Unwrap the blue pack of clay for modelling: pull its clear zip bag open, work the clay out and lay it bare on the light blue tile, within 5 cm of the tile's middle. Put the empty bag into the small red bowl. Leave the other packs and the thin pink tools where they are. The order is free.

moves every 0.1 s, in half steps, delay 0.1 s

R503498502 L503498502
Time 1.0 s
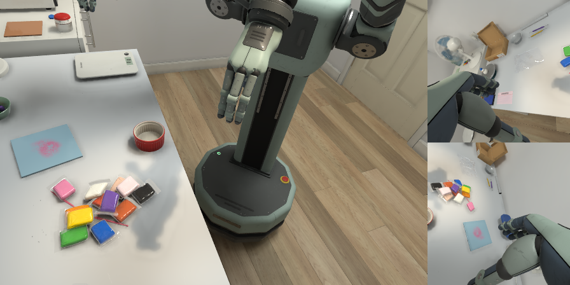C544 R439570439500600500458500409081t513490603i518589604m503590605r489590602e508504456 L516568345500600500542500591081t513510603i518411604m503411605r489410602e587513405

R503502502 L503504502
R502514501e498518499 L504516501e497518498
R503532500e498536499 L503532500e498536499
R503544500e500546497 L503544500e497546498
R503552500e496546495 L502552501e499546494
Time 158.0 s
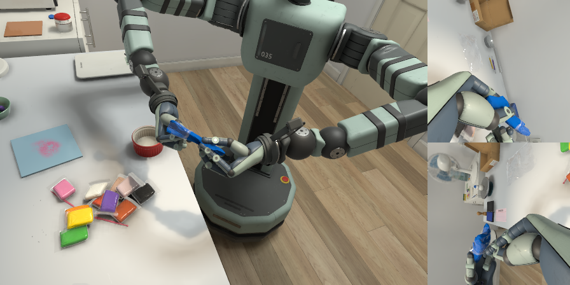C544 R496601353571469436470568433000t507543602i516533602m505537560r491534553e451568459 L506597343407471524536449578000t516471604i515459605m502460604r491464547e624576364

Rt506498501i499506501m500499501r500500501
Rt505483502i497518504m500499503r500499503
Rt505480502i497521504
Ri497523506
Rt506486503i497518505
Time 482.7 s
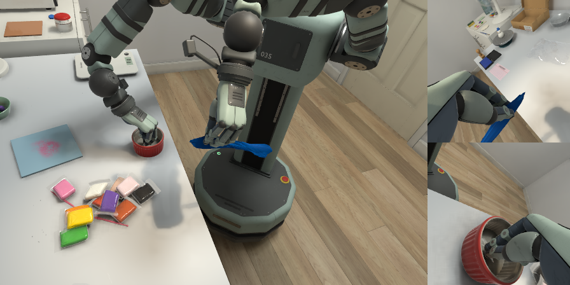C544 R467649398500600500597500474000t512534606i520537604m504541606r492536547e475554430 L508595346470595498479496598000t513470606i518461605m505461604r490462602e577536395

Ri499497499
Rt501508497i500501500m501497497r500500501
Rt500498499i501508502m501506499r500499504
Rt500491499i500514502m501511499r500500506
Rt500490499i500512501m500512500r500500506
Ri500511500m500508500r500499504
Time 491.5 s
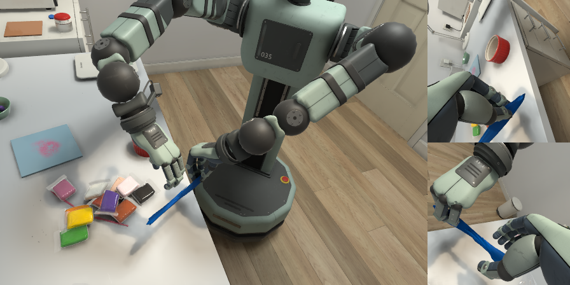C544 R488618342500600500579500438039t513513604i518565605m503565605r490566602e485560421 L506634357483597481577500437000t510469605i518460605m506461604r490463601e589553376

R537532480498490499500t500501500m500499500r500499500
R524526490500494500500i500499500r500499500
R511522498t500504500i500497500m500498500
R505520504t500501500i500499500
R502520504t500503500i500499500m500499500
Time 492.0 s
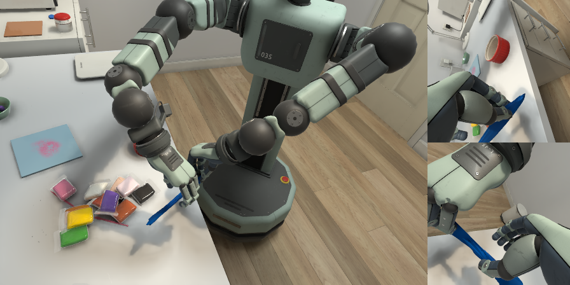C544 R494626338500600500582500443032t513517604i518561605m504563605r490563602e487568417 L506634356483597481577501437000t510469605i518460605m506461604r490463601e589553376

R503518502t500499500i500501500
R503520502
R503520502
R504518505
R504510505
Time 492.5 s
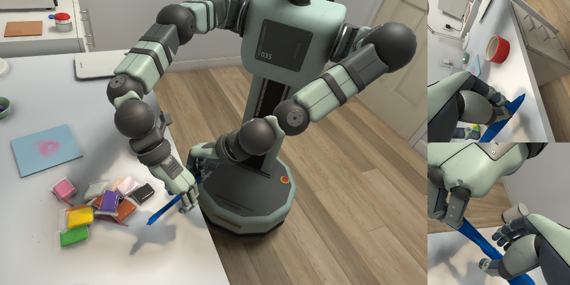C544 R494632338500600500582500443033t513517604i518562605m504562605r490562602e487571416 L506634356483597481577501437000t510469605i518460605m506461604r490463601e589553375

hold
hold
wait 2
R501496506t500503500i500496500m500496500r500496500
R498492506t500505500i500495500m500495500r500495500
R498490506i500495500m500495500r500495500
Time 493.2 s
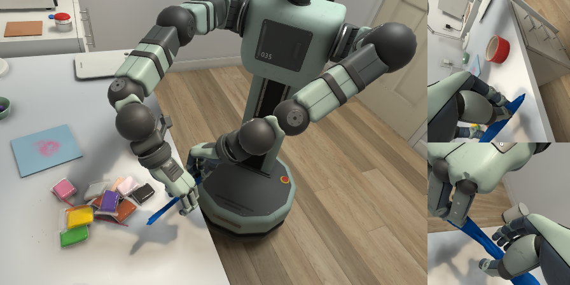C544 R494632338500600500582500443030t513518604i518560605m504560605r490561602e487571417 L506634356483597481577501437000t510469605i518460605m506461604r490463601e589553375

R498492506t500504500i500495500m500495500r500494500
Rt500504500i500495500m500495500r500494500
Rt500504500i500495500m500495500r500494500
Rt500504500i500495500m500495500r500494500
R504498505t500504500i500495500m500495500r500494500
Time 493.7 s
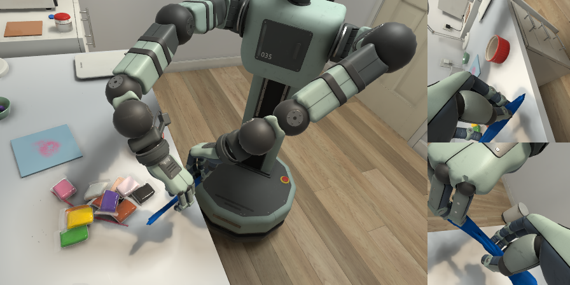C544 R493631339500600500582500443016t513524604i518553605m504553605r490552602e487570417 L506634356483597481577501437000t510469605i518460605m506461604r490463601e589553375

Rt500504500i500495500m500495500r500494500
Rt500504500i500494500m500495500r500494500
R502498504t500505500i500494500m500495500r500494499
Rt499506500i500494500m500494500r500493499
Rt499507499i500493498m500494499r500494499
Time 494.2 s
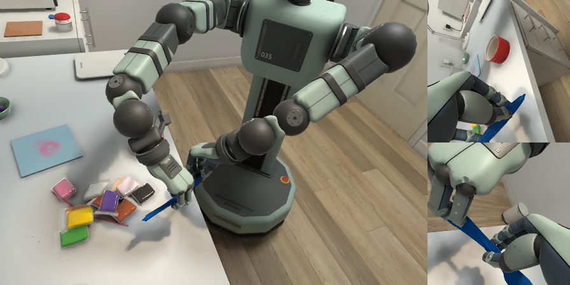C544 R493631339500600500582500443006t513527605i518546606m504546606r489544603e487570417 L506634356483597481577501437000t510469605i518460605m506461604r490462602e589553375

Rt499503499i500493498m500493499
Rt500508498i500495499m500497499
Rt501516496i499493498m500497498
Rt501523493i498490496m500496497
Rt501525491i498488495m501494497 Lt507469485i498515492m499505497r500502499
Lt505482492i499504497m498497499r499494501
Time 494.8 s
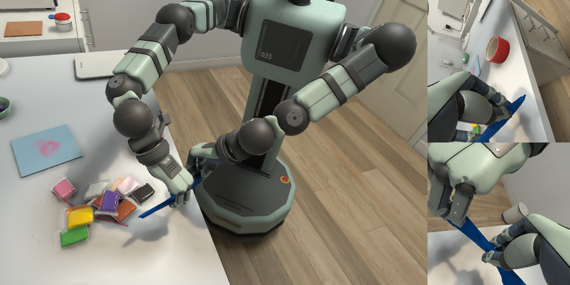C544 R493631339500600500582500443002t513528606i517543606m503543606r489540603e487570417 L506634356483597481577500436000t509469605i518461604m505461604r490462602e589553376

Lt504503498i500487501m499485501r499484501
Lt503515499i500480500m499482501r500479501
Lt504517499i500482500m499479501r501481500
Lt502515500i500485500m499487501r501489499
Lt500506500i500493500m499494500r500494499
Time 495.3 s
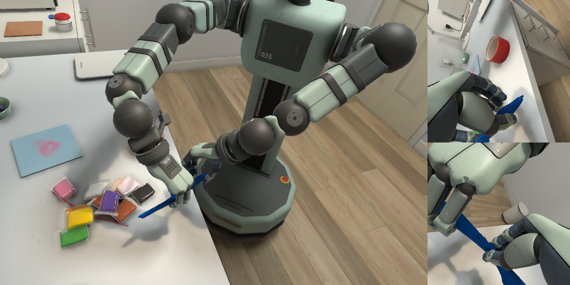C544 R493631339500600500582500443002t513528606i517543606m504542606r489540603e487570417 L506634356483597481577501436032t513484604i517439605m504438605r490439602e589553375

Lt500501500i500498500r500498500
hold
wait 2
L509474511t500501500i500499500m500499500r500499500
Rt501522492i500488495 L518450520t500504500i500495500m500495500r500495500
Rt501521493i500489496m500495497 L521440525t500508500i500492500m500492500r500492500
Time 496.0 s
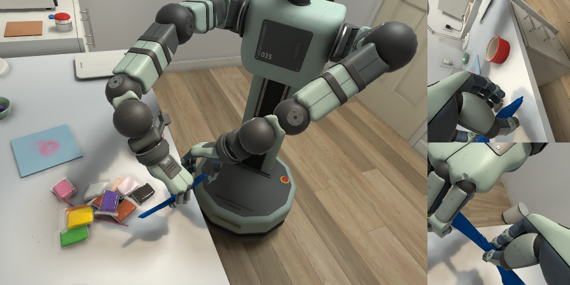C544 R493631339500600500582500443002t513528606i517543606m504542606r489540603e487570417 L507631357483597481577501437036t513485604i517437605m503437605r489436602e591549377

Rt501520493 L522442524501498498500t500510500i500490500m500489500r500489500
L537454510506488495500t500512500i500489500m500489500r500489500e538472505
R499496504 L553464494512478494500t500512500i500489500m500489500r500489500
R486482509500506500500i499490496 L563468488516474492500t500512500i500489500m500489500r500489500
R470466518498510499500 L565468488516472492500t500511499i500490499m500489500r500491500
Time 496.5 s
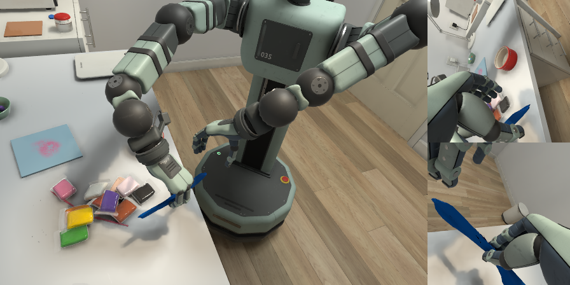C544 R493631339500600500582500443002t513528606i518543606m504543606r489540603e486569418 L517618360489598485584501445067t513500604i518421605m503421605r489420603e603540379

R460456525498512499500t501519493 L563470491516472492500t500508499i500492499m500491500r500493500
R456460527500514500500 L561472490516472492500r500494500
R444476533500520500500 L563470488516470492500
R432496540498526499500 L563472488513470492500
R423504546498530499500 L569478486509470494500
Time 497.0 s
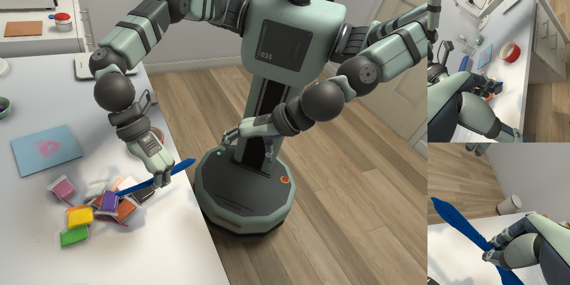C544 R477623347501600499570499429002t514528606i519543606m504543606r489540603e481556425 L536610356499600498596500473081t513510603i518411604m503410605r489409603e618535381

R424504547498530499500t500519494 L577484486504468498500
R422502547497530500500 L582486485501466498500
R423502546497528500500 L582488485500464500500e574496524
R423504546497528500500 L581488484500466500500e571500524
R420506546498530499500 L582488482500466500500e569500527
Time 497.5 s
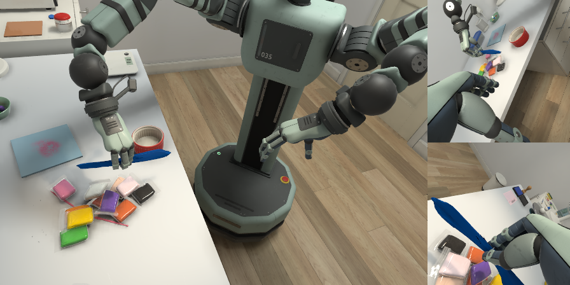C544 R459624358501600497551497414002t514528606i519543606m504543606r489540603e475549434 L555607352500600500600500501081t513510603i518411604m503410605r489409603e638532388

R423504546498530499500 L581488484498466499500e561500532
R423504546497528500500 L577488486498468499500e557504531
R423502546497528500500 L547492492501480498500
R421502544497528500500 L517496497501492498500
R420506543498530499500
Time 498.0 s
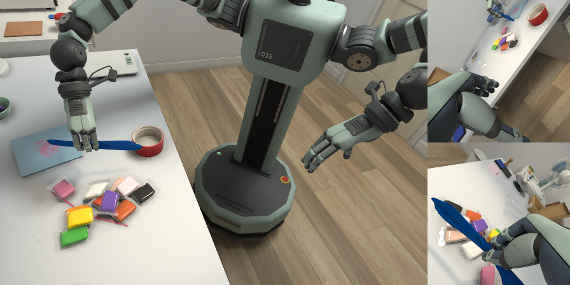C544 R436625371500600494524494403002t514528606i519543606m504543606r489540603e468548442 L573604348500600500597500526081t513510603i518411604m503410605r489409603e650533394

R421504544497530498500
R423502546497528500500
R423502546497530500500
R424502544497530500500
R427506543497528500500
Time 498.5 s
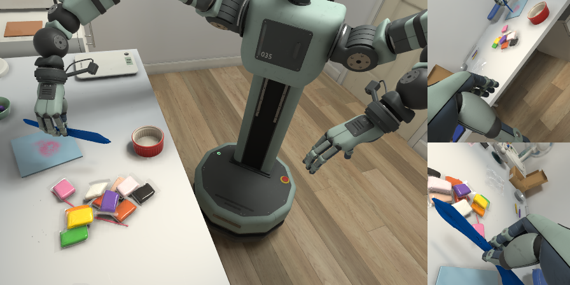C544 R416627381500600492499492400002t514528606i519543606m504543606r489540603e461551450 L572604348501600500596499526081t513510603i518411604m503410605r489409603e650533394

R445516532498520499500 L500500503
R463526520500510500500
R473532513500506500500
R475534511500506500500
R475534514500506500500
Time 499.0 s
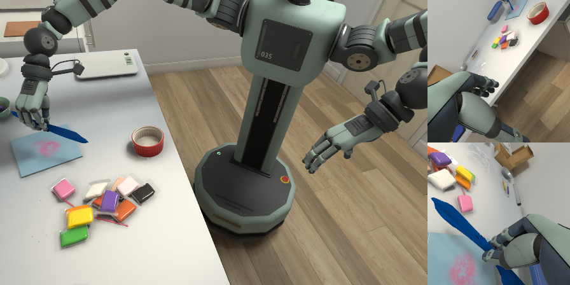C544 R404633388499600491485491401002t514528606i519543606m504543606r489540603e456559453 L572604348501600500597499526081t513510603i518411604m503410605r489409603e650533394

R477530515499506502500
R486518509499504502500
hold
hold
hold
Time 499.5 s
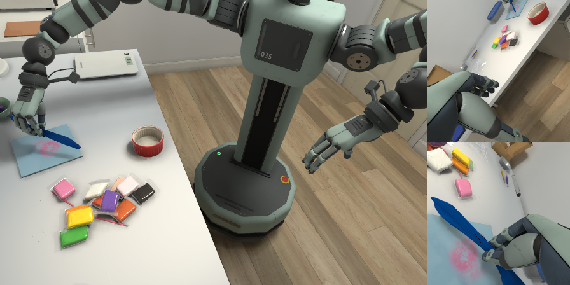C544 R399639390498600491482491402002t514528606i519543606m504543606r489540603e454563454 L572604348501600500597499526081t513510603i518411604m503410605r489409603e650533394

hold
hold
R503496500
hold
R503496500
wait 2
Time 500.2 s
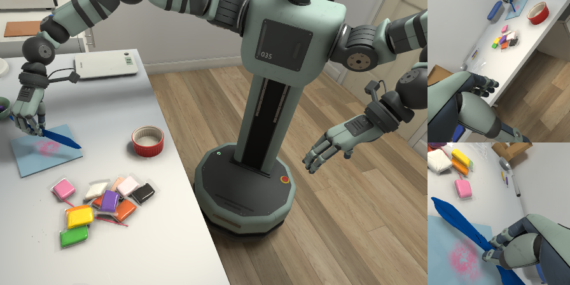C544 R399638390498600491482491402002t514528606i519543606m504543606r489540603e454563454 L572604348501600500597499526081t513510603i518411604m503410605r489409603e650533394

R503508500500498497500
R504518498499496494500
R504524498497496493500
R506520499497498493500
R504520501499498494500
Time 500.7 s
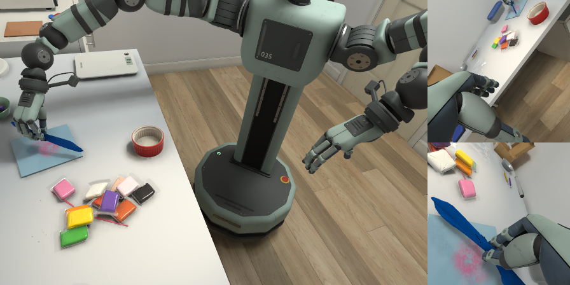C544 R400643389503599490484491402002t514528606i519543606m504543606r489540603e453570454 L572604348501600500597499526081t513510603i518411604m503410605r489409603e650533394

R506518499499496494500
R503516500
R502512501
R503510502
R503508502
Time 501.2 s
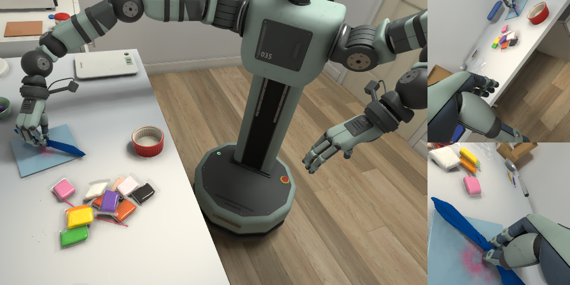C544 R400648389506599490485491401002t514528606i519543606m504543606r489540603e452576454 L572604348501600500597499526081t513510603i518411604m503410605r489409603e650533394

R503508502
R504508501
hold
hold
hold
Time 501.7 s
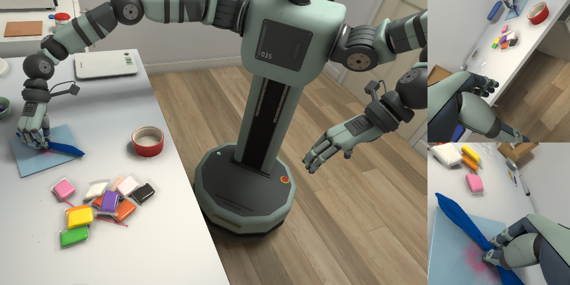C544 R400649389506599490485491402002t514528606i519542606m504543606r489541603e452578454 L572604348501600500597499526081t513510603i518411604m503410605r489409603e650533394

R502500501t500516494i498493497m499498498r501500500
Rt499503498i499506501m499509500r499511501
R503502502t499488499i500519501m499519501r499523501
Rt499482499i500521500m500522500r500522500
Rt499481500i500518499r501514499
R502498501t500489500i500511499m500509499r502508498
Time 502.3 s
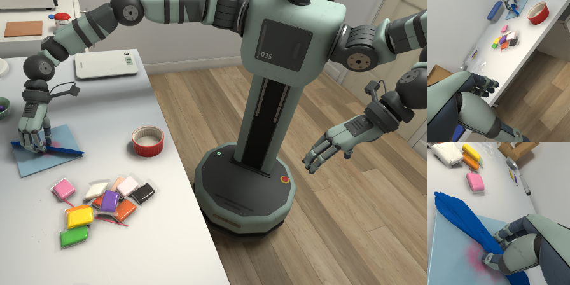C544 R400650389506599490485491401032t513517605i518561606m503562606r488562604e452578454 L572604348501600500597499526081t513510603i518411604m503410605r489409603e650533394

Rt500496500i500505499r501505499
hold
hold
hold
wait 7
R504488501
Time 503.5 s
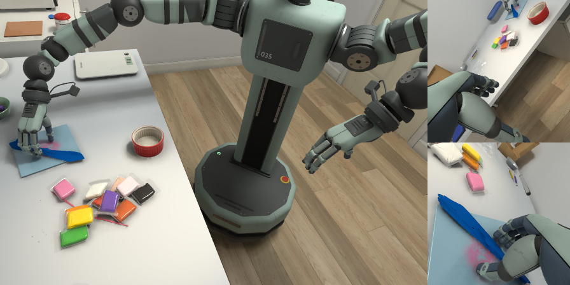C544 R400650389506599490485491401045t513510605i518568605m503568605r490568603e452579454 L572604348501600500597499526081t513510603i518411604m503410605r489409603e650533394

R503480502
R505474504
R505476504
R504474501
R503474502
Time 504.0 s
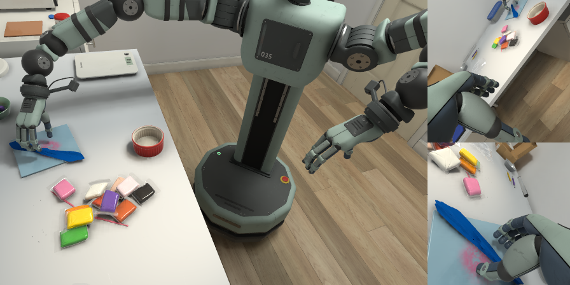C544 R400645389506599490485491402045t513510605i518568605m503568605r490568603e452574454 L572604348501600500597499526081t513510603i518411604m503410605r489409603e650533394

R503460502
R504446501
R503438500
R503444502
R503464502
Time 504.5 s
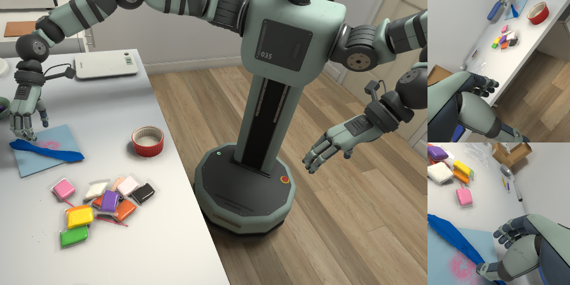C544 R400633389506599490485491402045t513510605i518568605m503568605r490568603e453565456 L572604348501600500597499526081t513510603i518411604m503410605r489409603e650533394

hold
R502498501
hold
hold
R500526497506502505500t500503500i500498500m500498500r500498500
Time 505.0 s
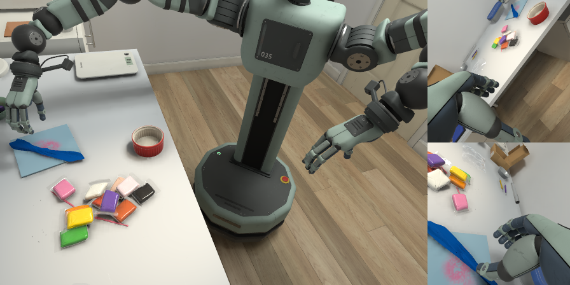C544 R400631389506599490485491402045t513510605i518568605m503568605r490568603e453564456 L572604348501600500597499526081t513510603i518411604m503410605r489409603e650533394

R495552489513504507500t500502500i500499500m500499500r500496500
R493566485514506508500t500507500i500497500m500498500
R494562488513506507500t500502500i500499500m500498500r500499500
R497546493m500499500r500499500
R500530500t500505499i500496500m500497500
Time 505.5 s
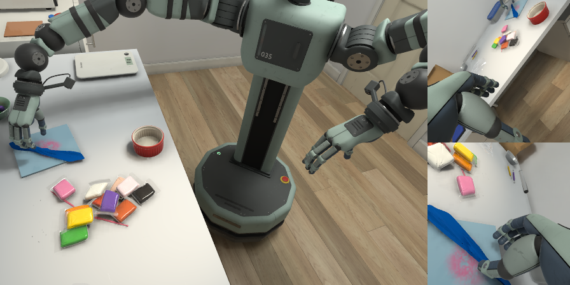C544 R398644386501600500482500402038t513515605i518566605m503566605r490565603e454574449 L572604348501600500597499526081t513510603i518411604m503410605r489409603e650533394

R503520502500500503500t500501500i500499500m500498500
R503520502t500503500i500498500
R504516501500500500500t500498500
R503512502
hold
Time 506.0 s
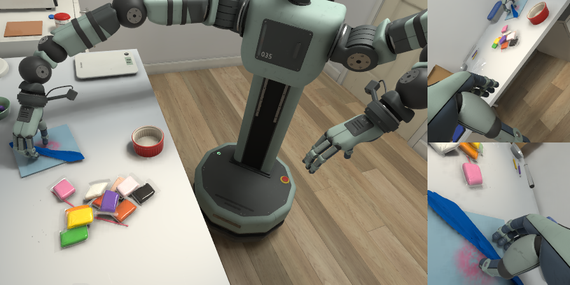C544 R398650386500600500482500402034t513517604i518563605m503564605r490564603e454578449 L572604348501600500596499526081t513510603i518411604m503410605r489409603e650533394

hold
hold
hold
Rt500502500i500498500m500498500r500497500
R502498501t500505500i500495500m500494500r500494500
Rt500508500i500492500m500491500r500491500
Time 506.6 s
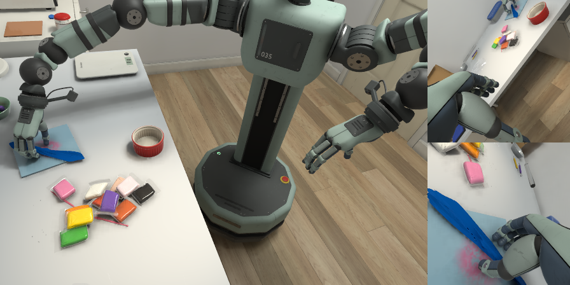C544 R398651386500600500482500402032t513517604i518561605m503561605r490562603e454578449 L572604348501600500597499526081t513510603i518411604m503410605r489409603e650533394

Rt500510500i500495500m500494500r500494500
Rt500504500i500495500m500494500r500494499
Rt500504500i500495500m500496500r500496499
Rt500500499i500499500m500499500r500495500
Rt500504499i500497499m500499499r500495500
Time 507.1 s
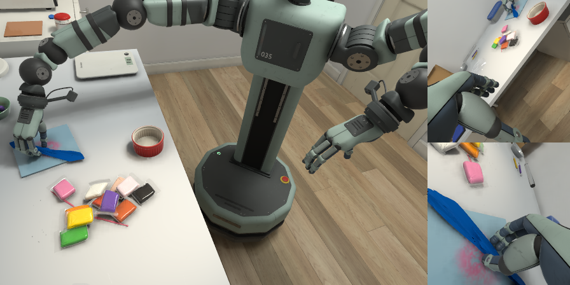C544 R398651386500600500482500402016t513524604i518554606m503553606r490553602e454579449 L572604348501600500597499526081t513510603i518411604m503410605r489409603e650533394

Rt500505499m500498499r500495500
hold
Rm500499500
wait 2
R499496504
R497496508
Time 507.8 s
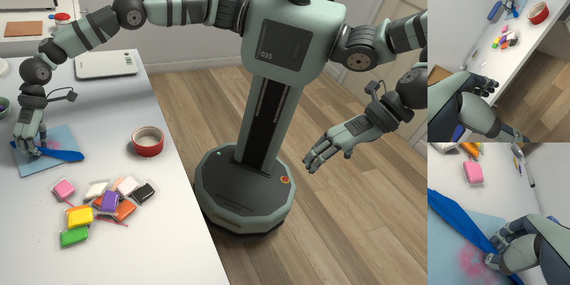C544 R398651386500600500482500402014t513526604i518554605m503552605r490548602e454579449 L572604348501600500597499526081t513510603i518411604m503410605r489409603e650533394

R495498511m500499500
R495498511
R496498509
R496496509i500497500r500499500
R494496508
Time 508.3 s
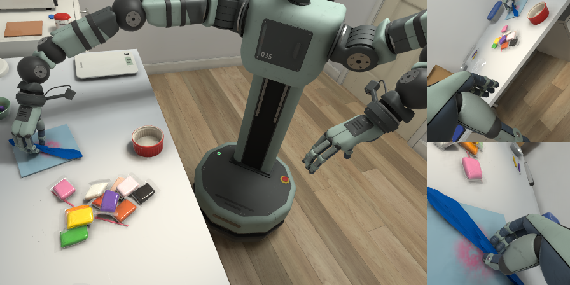C544 R396651389500600500482500402014t513526604i518553605m503551605r490548602e453581450 L572604348501600500597499526081t513510603i518411604m503410605r489409603e650533394

R494496508
R495498511t500504499r500499500
R495498511m500499500
hold
hold
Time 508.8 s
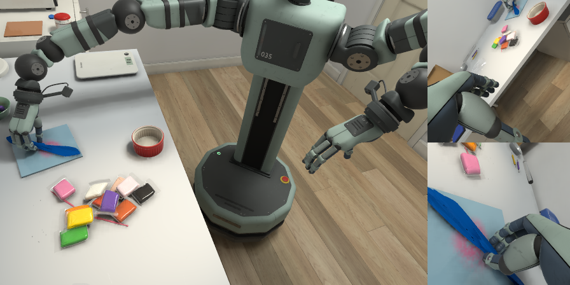C544 R394651390500600500482500402013t513526604i518553606m503551605r490547602e452583452 L572604348501600500597499526081t513510603i518411604m503410605r489409603e650533394

hold
Ri500497499r500499500
hold
Rt500500499i500501500m500503500r500504500
Rt500492500i500508500m500510500r500511500
Rt500488500i500512500m500514500r500515500
Rt500488501r500511500
Rr500510500
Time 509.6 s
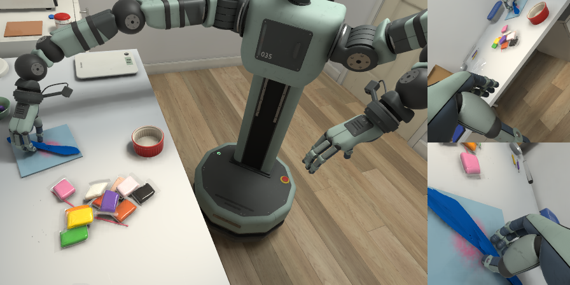C544 R394651390500600500482500402031t513518604i518562606m503562605r489559602e452583452 L572604348501600500597499526081t513510603i518411604m503410605r489409603e650533394

hold
hold
hold
hold
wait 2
R503484502
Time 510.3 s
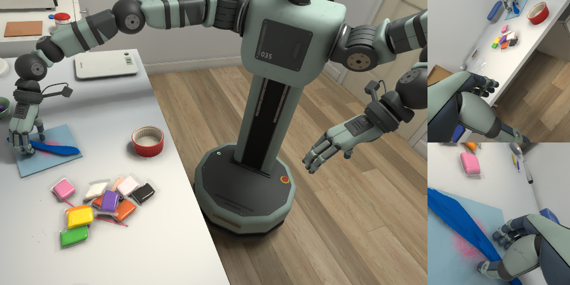C544 R394651390500600501482501402040t512513605i518565606m503565605r489566602e452583452 L572604348501600500597499526081t513510603i518411604m503410605r489409603e650533394

R503472502
R503466502499500502500
R505466504
R504452501
R504440501
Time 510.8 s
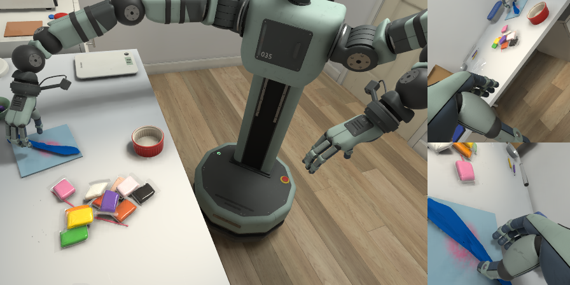C544 R394641390499600500482500402040t513513605i518565606m503565605r489566602e453575452 L572604348501600500597499526081t513510603i518411604m503410605r489409603e650533394

R503432502
R503436502
R503460502
hold
hold
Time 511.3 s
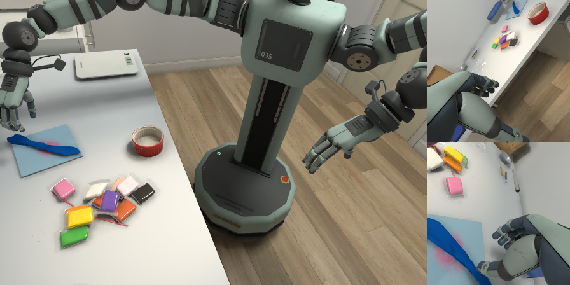C544 R394630390500600500481500402040t513513605i518565606m503565605r489566602e454567453 L572604348501600500597499526081t513510603i518411604m503410605r489409603e650533394

R502498501
hold
hold
R519478514500494500500i500501500m500501500
R537460527500490500500t500496500i500505500m500505500r500504500
R544450534500490500500t500493500i500508500m500508500r500508500
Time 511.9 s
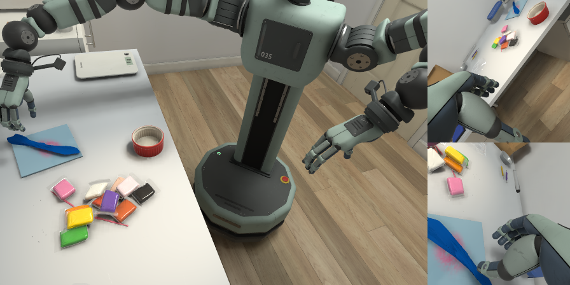C544 R396628392500600500484500401040t513513605i518565606m503566605r489566602e455560454 L572604348501600500597499526081t513510603i518411604m503410605r489409603e650533394

R544452534500490500500t500490500i499510500m500510500r500510500
R541454532500490500500t500489500i499511500m500511500r500511500
R541454532500490500500t500488500i500511500m500511500r500511500
R541454532500490500500t500488499i500508500m500511500r500511499
R541454532501490498500t500490498i500509498m500510499r500510499
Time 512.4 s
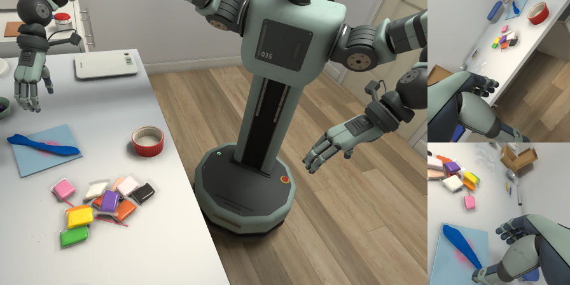C544 R407616400499600499493499400072t512497605i518582606m503581606r489582603e462542459 L572604348501600500597499526081t513510603i518411604m503410605r489409603e650533394

R541454532501490498500m500507500
R538458530500490500500m500503500
R525472520i500502500
hold
R502498501501498498500
